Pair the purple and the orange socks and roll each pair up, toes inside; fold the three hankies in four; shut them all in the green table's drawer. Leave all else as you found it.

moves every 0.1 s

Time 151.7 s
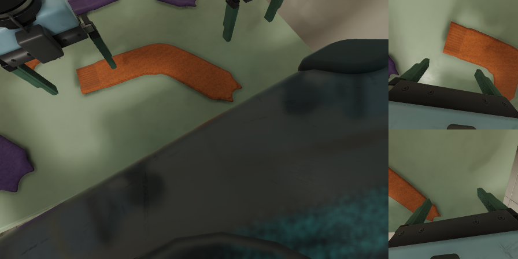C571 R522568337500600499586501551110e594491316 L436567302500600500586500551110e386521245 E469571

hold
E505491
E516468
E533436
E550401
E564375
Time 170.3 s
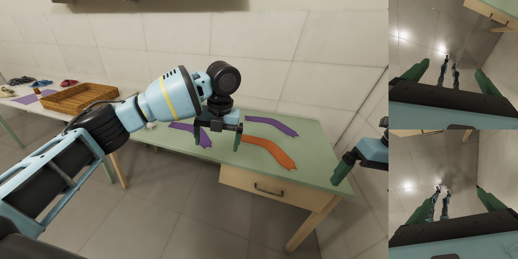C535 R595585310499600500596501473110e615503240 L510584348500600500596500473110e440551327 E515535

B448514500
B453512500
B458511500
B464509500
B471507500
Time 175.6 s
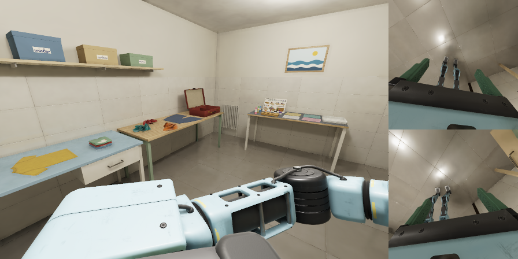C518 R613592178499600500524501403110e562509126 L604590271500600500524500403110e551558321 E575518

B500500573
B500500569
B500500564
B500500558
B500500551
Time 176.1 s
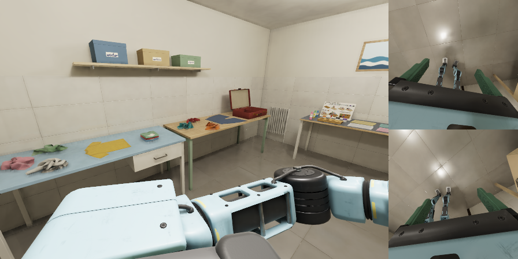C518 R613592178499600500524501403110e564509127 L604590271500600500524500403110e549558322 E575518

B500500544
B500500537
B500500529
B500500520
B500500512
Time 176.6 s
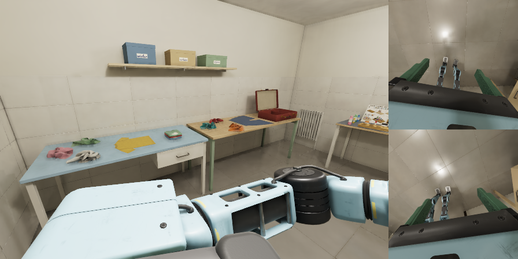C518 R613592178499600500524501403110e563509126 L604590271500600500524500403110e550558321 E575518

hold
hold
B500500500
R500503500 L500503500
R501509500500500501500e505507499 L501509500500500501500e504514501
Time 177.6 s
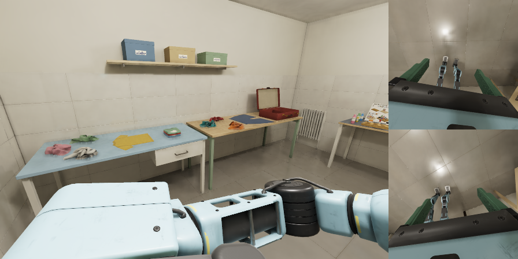C518 R603594175497600500524500403110e557511121 L594593268497600499524500403110e545566320 E575518

R499522500e504524494 L500522500e509528505
R499521500e503524495 L500521500e508524506
R500520500e503524495 L500520500e508522505
R500519500e502524495 L499519500e507521505
R500519500e501523496 L499518500e506520505
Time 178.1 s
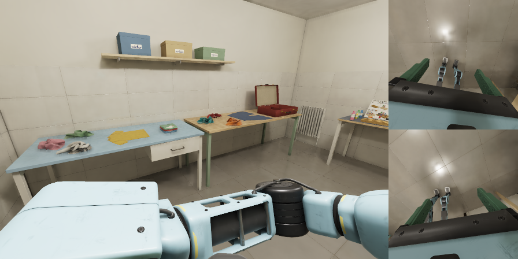C518 R594593173497600500524501403110e550511116 L586592266498600499524500403110e541567321 E575518

R500521500e501524496 L500520500e506522504
R500521500500500499500e501524496 L500520500e505522503
R500519500e501523496 L500519500e504520503
R500517500e500521497 L500517500501500499500e504518503
R500519500e501522498 L500519500e504520502
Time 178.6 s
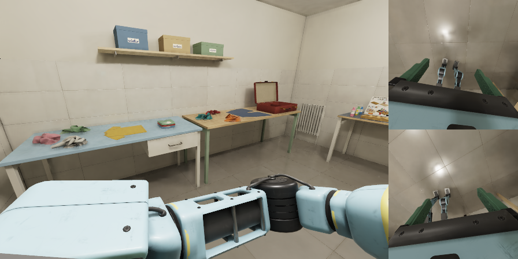C518 R588590172498600500524500403110e545510113 L580589265498600499524500403110e538565322 E575518

R500521500e501522498 L500521500e503522502
R500521500e501522498 L500521500e503522503
R500521500e501522498 L500521500e503521503
R500522500e501522498 L500522500e502522502
R500522500e501521498 L500521500e502522502
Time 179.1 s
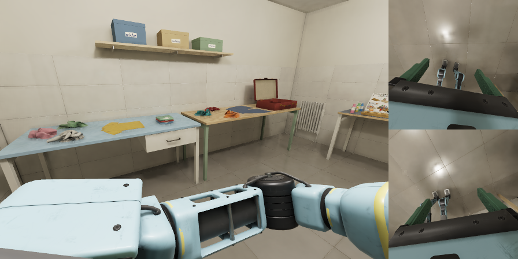C518 R584588171498600500524500403110e542508111 L576587264499600500524500403110e536562322 E575518

R500522500500500499500e501521498 L500521500e502522502
R500520500e501520498 L500520500e502521502
R500519500e501519499 L500519500e502520502
R501519500e501519499 L500520501e502520503
R500520500e501520499 L500520501500500499500e502521503
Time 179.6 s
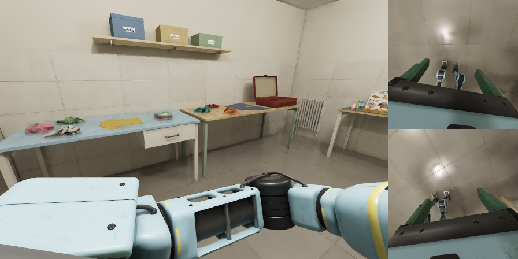C518 R581588170499600500524500403110e540508110 L573586263499600500524500403110e534562322 E575518

R500520500e501521498 L500520500e503521502
R500518500e500520498 L500517500e504519501
R500514500e499517498 L500513500e504516501
R500508500e499510499 L500508500e503510500
hold
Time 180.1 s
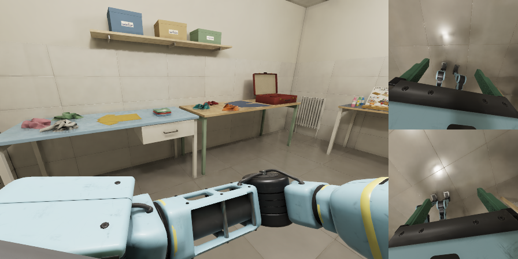C518 R579585169499600500524500403110e537507108 L570584263500600500524500403110e533561322 E575518

R500501500501500500500
hold
R500502500500500500500
hold
L500501501500500500493
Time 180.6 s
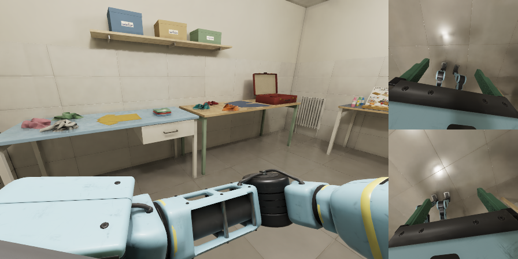C518 R579585169499600500524501403110e537507108 L570584262500600500524500403110e533561322 E575518

L504497513500500499500e495490511
L508491528501501498486e489477523
L510487538501501497500e484470529
L510487539500501497492e481471529
L511486539500502497500e480471526
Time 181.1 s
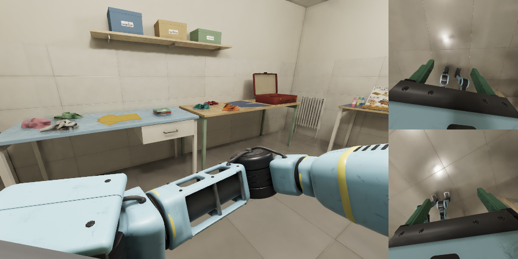C518 R579585169499600500524501403110e537507108 L574579276504600501523500403087e527550333 E575518

L511486539501502497493e481472521
L511487538501501497500e481474518
L511487538501501497492e482480516
L511487538501501497500e485489513
L511486539501501497493e487493511
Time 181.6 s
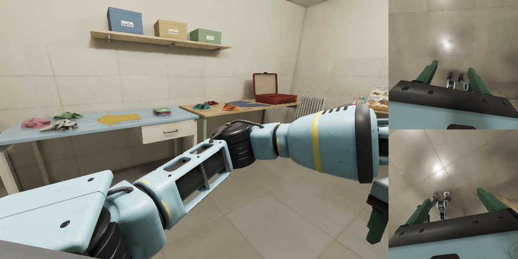C518 R578585169499600500524501403110e537507108 L580572297509600502520500402072e518538343 E575518

L510486538501501497500
L510488538501501497492
L511487539501502497500
L511486538501502497493
L511486539501501497500
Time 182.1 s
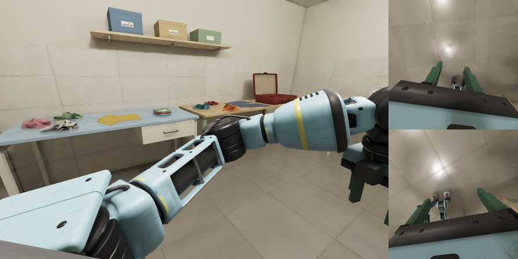C518 R579586169499600500524501403110e537507108 L585565316514599502517500402051e512537347 E575518

L511487537501501497500
L507492526
L503497510
hold
L500500499
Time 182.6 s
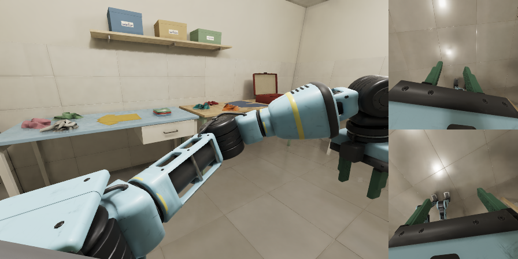C518 R579586169499600500524501403110e537507108 L589561329517599503516500401050e512536348 E575518

hold
hold
R500499498500501500500
R501499495500503500500
R501498492501505499500
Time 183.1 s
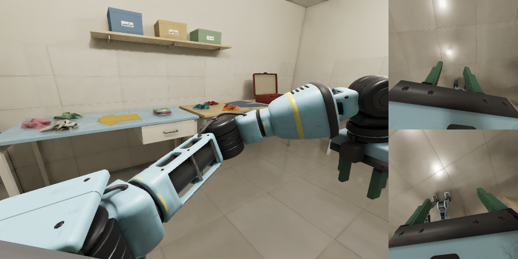C518 R579585168499600501522501402110e536507107 L589561328517598503516500401050e511536348 E575518

R501497489501506499500
R501496487501508499500
R502497485501510499500
R501497482502511499500
R500497481503512500500
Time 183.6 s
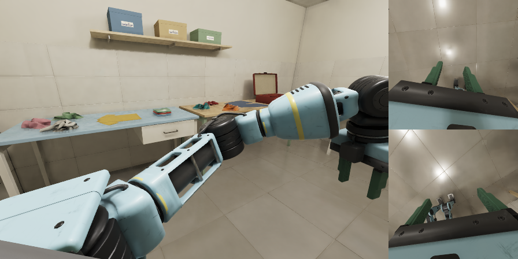C518 R579583161502600503507503400110e531511100 L589561328517599503516500401050e511536347 E575518

R499498480503513500500
R499500480503514500500
R498501481504515501500e484516483
R497502483505515502500
R496504485506515502500
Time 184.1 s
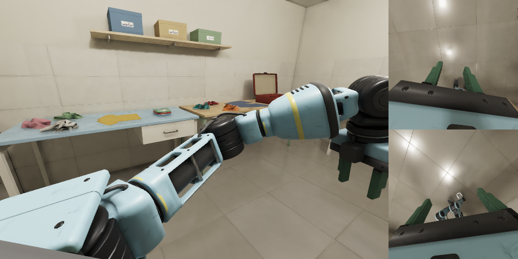C518 R578583150502599511477511403110e522520091 L589561328517598503516500401050e512536348 E575518

R496507487506515502500
R495509490507515503500
R495510495507514505500
R495511500507514505500
R495512505508513505500e500540495
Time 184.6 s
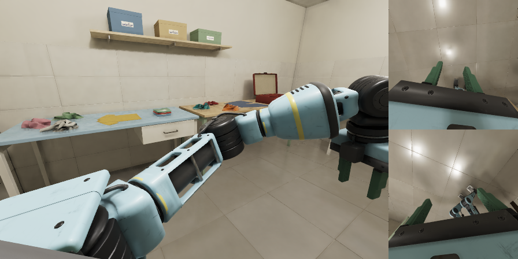C518 R575589147500597524451521415110e517538084 L589561328517599503516500401050e511536348 E575518

R496513511508510506500e503542497 Le500500501
R497513516508509507500
R497512521507507507500e512542505
R498509528506505507500e520543511
R499507533505504507500e525539516
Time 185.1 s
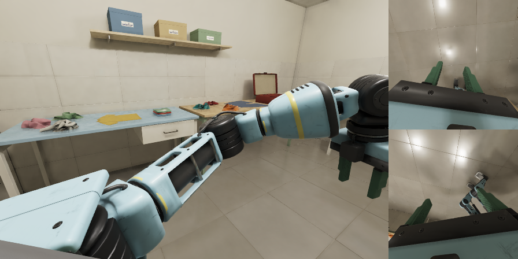C518 R574594158492592538437525427110e522560085 L589561328517598503516500401050e511535348 E575518

R499505536504503506500e527534520
R500501539503501505500e530529523
R501498540503500505500e533523528
R503495541502499505500e535518531
R505491541500499504500e536511533
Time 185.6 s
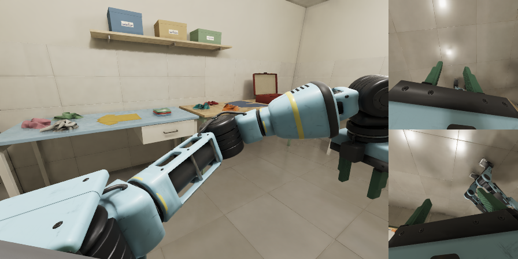C518 R575594179483589542434522428110e539575098 L589561328517599503516500401050e511535348 E575518

R506488540499499503500e536504535
R506486539498499503500e534498535
R507485538497499502500e533492536
R507483537496499501500e531487537
R507482536495500501500e528483537
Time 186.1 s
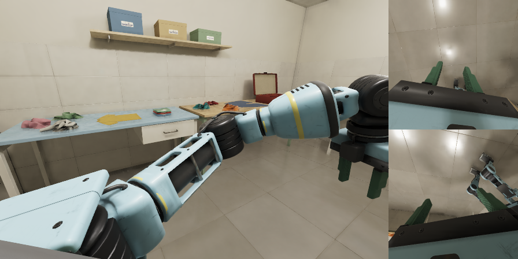C518 R578587198479590538434515426110e558573117 L589561328517599503516500401050e511535348 E575518

R506481534494500500500e525480536
R504480532494500499500e522477535
R503480530493501498500e519474534
R502481528492501497500e516472533
R501482526492502496500e513472533
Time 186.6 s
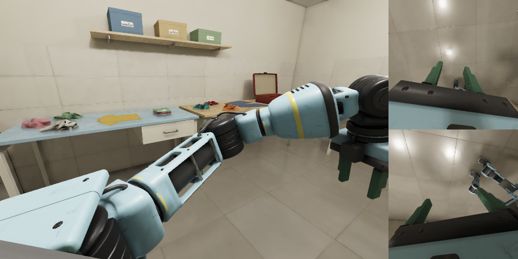C518 R581576216481595524434505425110e570560136 L589561328517599503516500401050e511535348 E575518

R500482523492502495500e509473529
R500483521492502495500e506472526
R500484519492502495500e505472527
R499485516493502495500e503475524
R499486514494503495500e501477521
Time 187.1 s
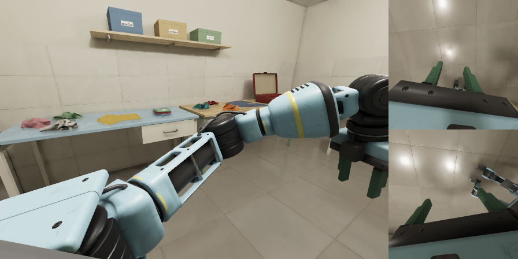C518 R581567226489599511431501427110e573544151 L589560328517599503516500401050e511535347 E575518

R499487512494503494500e499477519
R499489510495502495500e498479515
R499491509496502496500
R500493507496502496500
R500494505497502497500
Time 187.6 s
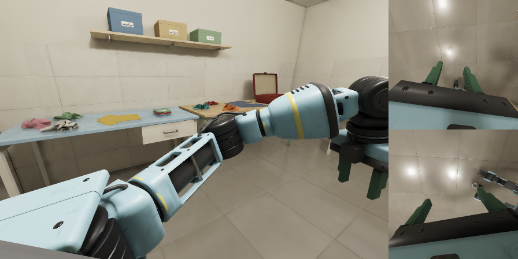C518 R581562231498600502428500431110e573536160 L589561328517599503516500401050e511535348 E575518

R500495504498501498500e498491505 Le500501500
R500497502499501499500
R500498501
hold
hold
E497501
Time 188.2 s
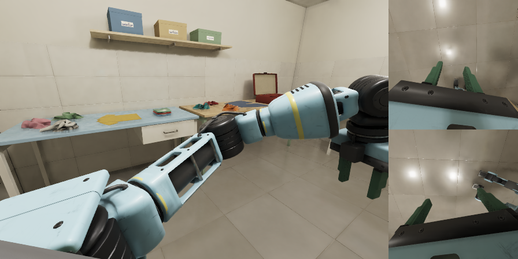C518 R581561232500600500427500432110e572533161 L589561328517599503516500401050e511535348 E575518

E482507
E455519
E421533
E390546
E367555
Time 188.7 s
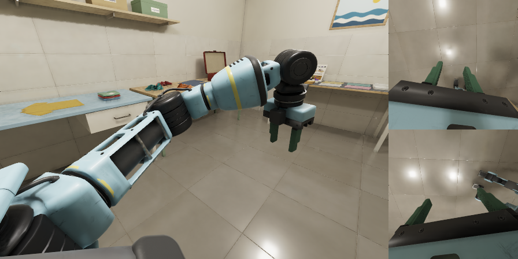C525 R576558257499600500449500414110e587530186 L557558352515599508543500410050e478533349 E559525

E355560
E357559
E370554
E395544
E428530
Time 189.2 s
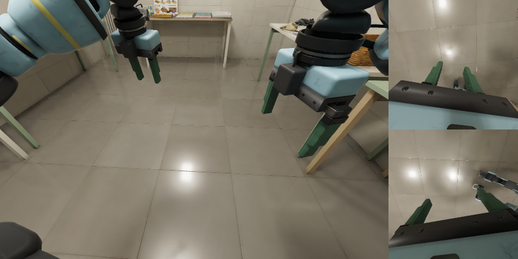C542 R535552308500600500519500402110e591524262 L458552366506599516592500461050e401526311 E518542

hold
hold
hold
hold
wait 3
B501500498
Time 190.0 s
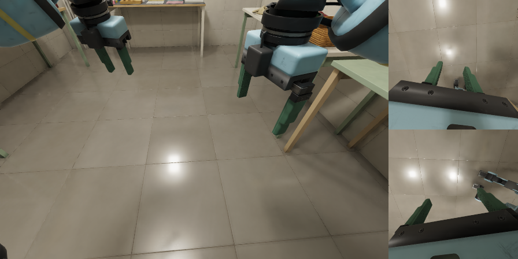C545 R524551314500600500532500405110e585523276 L440551361504599517597500474050e390525298 E510545

B502499493
B505499486
B508498478
B511497470
B514496463
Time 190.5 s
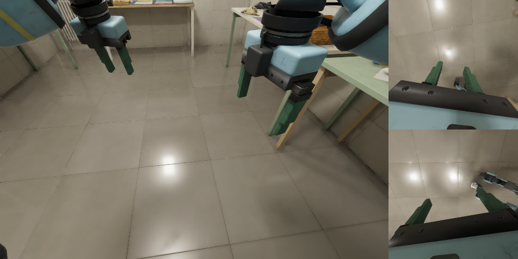C545 R524550314500600500532500405110e587523276 L440551361504598517597500474050e392525300 E510545

B516495456
B518494449
B520494443
B523493437
B524492433
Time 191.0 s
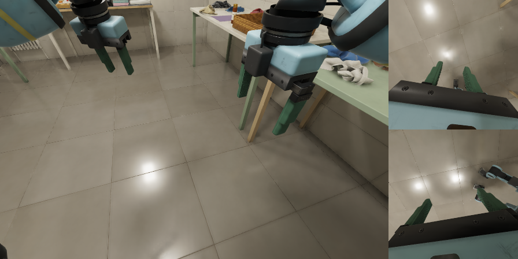C545 R524550314500600500532500405110e585523276 L440551361504599517597500474050e391525298 E510545

B526492428
B527491425
B528491422
B528490419
B529490416
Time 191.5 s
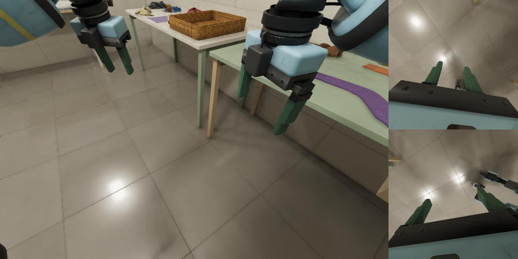C545 R524550314500600500532500405110e586523276 L440551361504599517597500474050e391525298 E510545

B530490417
B530490417
B530490416
B529490417
B529490419
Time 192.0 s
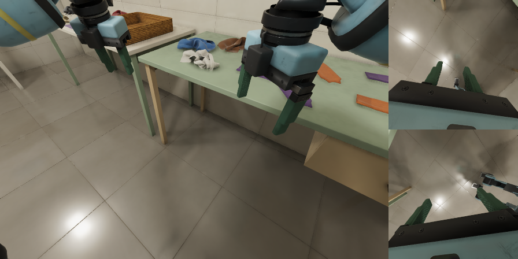C545 R524551314500600500532500405110e589523274 L440551361504599517597500474050e395525302 E510545

B528491422
B527491425
B526492428
B524492433
B522493438
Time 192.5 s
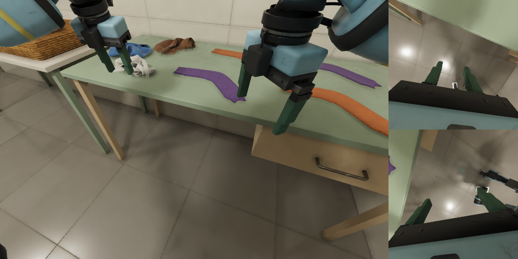C545 R524551314499600500532500405110e585523276 L440551361504599516597500474050e390525298 E510545

B520494442
B518495449
B516495456
B513496463
B511497470
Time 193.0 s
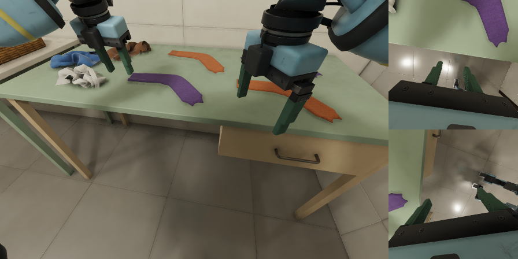C545 R524551314499600500532500405110e585523276 L440551361504599517597500474050e390525298 E510545

B508498478
B506499485
B503499493
B504500498
B511500500
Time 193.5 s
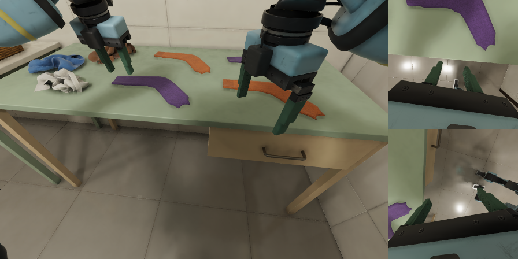C545 R524550314499600500532500405110e585523277 L440551361504599517597500474050e390525298 E510545

B522500500
B534501500
B544501500
B553501500
B559501500
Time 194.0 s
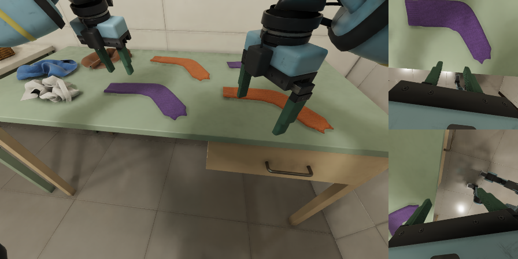C545 R524550314500600500532500405110e585523277 L440551361504598517597500474050e391525299 E510545

B563501500
B566501500
B567501500
B567502500
B565502500
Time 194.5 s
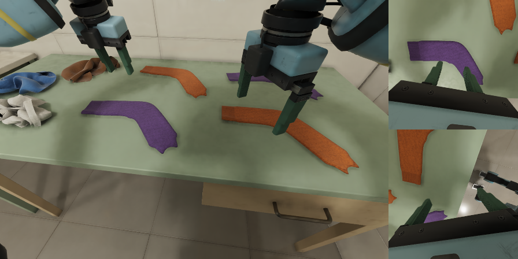C545 R524551314500600500532500405110e586523280 L440551361504598517597500474050e391525302 E510545

B560501500
B554501500
B547501500
B539500500
B529500500
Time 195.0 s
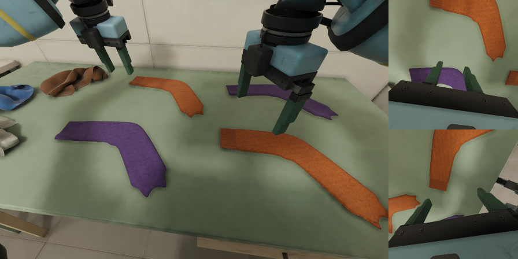C545 R524551314500600499532500405110e586523278 L440551361504599517597500474050e391525300 E510545

B517500500
B507500500
hold
hold
hold
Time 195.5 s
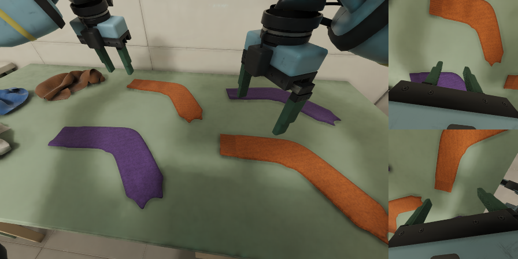C545 R524550314500600500532500405110e585523276 L440551361504599517597500474050e390525298 E510545

hold
hold
B509503502
B524508504
B538513507
B545516508
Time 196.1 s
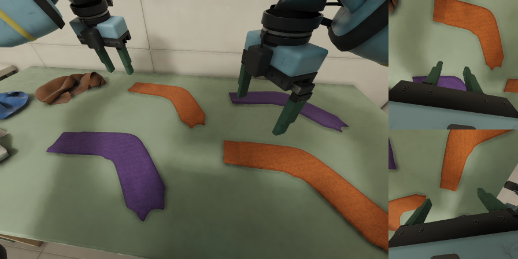C545 R524550314499600500532500405110e585523277 L440550361504598517597500474050e390525299 E510545

B544515508
B535512506
B519507503
hold
hold
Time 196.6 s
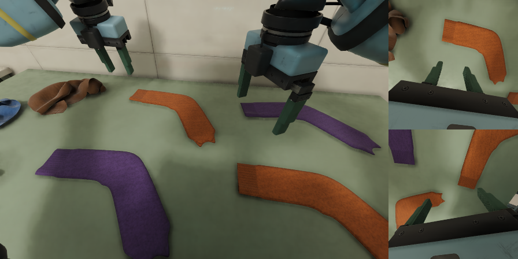C545 R524551314500600499532499405110e585523276 L440551361504599516597500474050e391525297 E510545

hold
hold
hold
hold
hold
